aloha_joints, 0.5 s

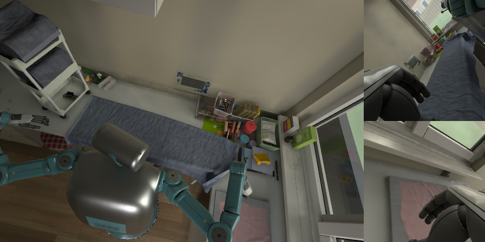R joints 81 136 -56 124 83 -106 124, 194 -614 952, 11 -3 -99, -67 -74 -5, 40, tips 15 19 124, 21 75 125, 4 75 125. L joints 133 121 -89 92 141 -104 -71, 283 512 940, 19 -36 -91, -43 81 -41, 40, tips 15 -19 124, 21 -74 126, 4 -75 125. Torso joints 132. Camera -25 -189 1928, 48 -4 -88, 19 -97 15
[2.329, 2.116, -1.551, 1.608, 2.465, -1.821, -1.238, 0.42, 0.015, -0.019, 0.124, 0.021, -0.074, 0.126, 0.004, -0.075, 0.125, 1.406, 2.381, -0.972, 2.171, 1.446, -1.844, 2.156, 0.42, 0.015, 0.019, 0.124, 0.021, 0.075, 0.125, 0.004, 0.075, 0.125, 0.132]

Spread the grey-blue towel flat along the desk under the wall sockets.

[2.299, 2.033, -1.430, 1.600, 2.435, -1.853, -1.127, 0.42, 0.015, -0.019, 0.124, 0.021, -0.075, 0.126, 0.004, -0.075, 0.125, 1.262, 2.393, -0.820, 2.214, 1.428, -1.866, 2.102, 0.42, 0.016, 0.019, 0.124, 0.021, 0.075, 0.125, 0.004, 0.074, 0.125, 0.133]
